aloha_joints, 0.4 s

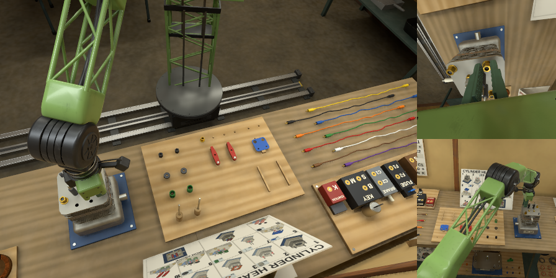R joints 14 63 59 0 58 -127, 1082 -251 193, 0 0 -100, 92 40 0, 17. Torso joints 853. Base. Camera 1339 -40 864, -53 9 -85, 4 100 9
[0.240, 1.107, 1.023, -0.001, 1.012, -2.224, 0.17, 0.853, 0.000, 0.000, 0.000]

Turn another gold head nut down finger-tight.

[0.240, 1.108, 1.022, -0.001, 1.012, -2.287, 0.00, 0.853, 0.000, 0.000, 0.000]
